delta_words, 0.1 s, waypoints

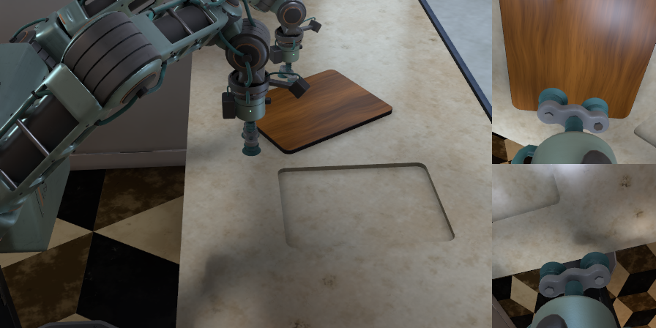R -9 681 968, 0 100 0, 4 0 -100, 40. L 85 851 1483, -1 100 0, 40 0 -92, 40. Camera 1727, -2 60 80, 100 3 0

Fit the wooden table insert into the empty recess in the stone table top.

R right 0 tipaway 0 L right 39 down 56 away 16 ccw 6
